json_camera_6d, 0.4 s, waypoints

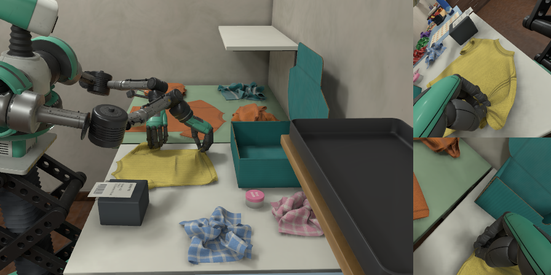R -18 35 1419, 0 90 43, 100 -4 9, 0, tips 13 41 125, 21 52 126, 2 52 126, -13 47 122, -28 49 110. L -198 24 1435, 0 92 39, -2 -39 92, 0, tips 15 -50 120, 24 -57 126, 3 -54 125, -13 -49 122, -28 -51 109. Base. Camera 1418, 0 -92 -40
{"right": {"position": [-0.018, 0.035, 1.419], "rotation": [-0.093, -0.425, 0.900, 0.996, -0.036, 0.086], "gripper": 0.000, "thumb": [0.013, 0.041, 0.125], "index": [0.021, 0.052, 0.126], "middle": [0.002, 0.052, 0.126], "ring": [-0.013, 0.047, 0.122], "little": [-0.028, 0.049, 0.110]}, "left": {"position": [-0.198, 0.024, 1.435], "rotation": [-1.000, 0.007, -0.019, -0.020, -0.391, 0.920], "gripper": 0.000, "thumb": [0.015, -0.050, 0.120], "index": [0.024, -0.057, 0.126], "middle": [0.003, -0.054, 0.125], "ring": [-0.013, -0.049, 0.122], "little": [-0.028, -0.051, 0.109]}, "base": [0.000, 0.000, 0.000]}

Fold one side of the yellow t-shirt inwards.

{"right": {"position": [-0.018, 0.023, 1.397], "rotation": [-0.092, -0.545, 0.833, 0.996, -0.039, 0.085], "gripper": 0.000, "thumb": [0.020, 0.082, 0.102], "index": [0.019, 0.028, 0.114], "middle": [0.005, 0.039, 0.119], "ring": [-0.013, 0.047, 0.122], "little": [-0.028, 0.050, 0.110]}, "left": {"position": [-0.198, 0.007, 1.400], "rotation": [-1.000, 0.015, -0.023, -0.027, -0.389, 0.921], "gripper": 0.000, "thumb": [0.020, -0.075, 0.105], "index": [0.019, -0.034, 0.116], "middle": [0.004, -0.044, 0.120], "ring": [-0.013, -0.048, 0.122], "little": [-0.028, -0.050, 0.109]}, "base": [0.000, 0.000, 0.000]}
